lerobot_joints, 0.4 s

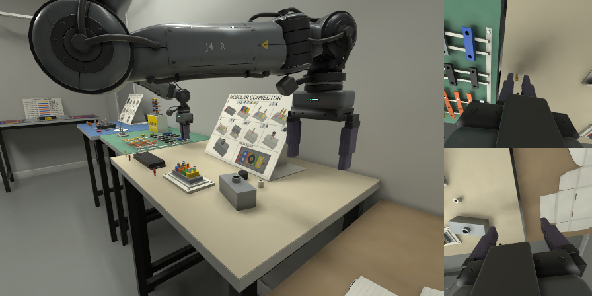R joints -21 -8 24 123 6 -101 -23, 268 -369 155, 0 0 -100, -14 -99 0, 94. L joints 29 19 5 43 -44 -69 20, 539 411 53, 0 0 -100, -15 -99 0, 20. Torso joints 670. Base. Camera -156 -522 280, 70 67 -25, 69 -73 -2
{"right_j1.pos": -21.1, "right_j2.pos": -8.5, "right_j3.pos": 23.8, "right_j4.pos": 123.1, "right_j5.pos": 5.8, "right_j6.pos": -100.6, "right_j7.pos": -22.9, "right_grip.pos": 100, "left_j1.pos": 29.1, "left_j2.pos": 18.9, "left_j3.pos": 4.9, "left_j4.pos": 43.4, "left_j5.pos": -44.1, "left_j6.pos": -69.4, "left_j7.pos": 20.0, "left_grip.pos": 22, "t1.pos": 670.3, "forward.pos": 0.0, "left.pos": 0.0, "turn_left.pos": 0.0}

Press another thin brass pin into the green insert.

{"right_j1.pos": -21.1, "right_j2.pos": -8.5, "right_j3.pos": 23.8, "right_j4.pos": 123.1, "right_j5.pos": 5.8, "right_j6.pos": -100.6, "right_j7.pos": -22.9, "right_grip.pos": 100, "left_j1.pos": 28.7, "left_j2.pos": 19.0, "left_j3.pos": 5.0, "left_j4.pos": 43.9, "left_j5.pos": -44.3, "left_j6.pos": -69.5, "left_j7.pos": 20.2, "left_grip.pos": 22, "t1.pos": 670.3, "forward.pos": -0.1, "left.pos": 0.2, "turn_left.pos": 0.0}
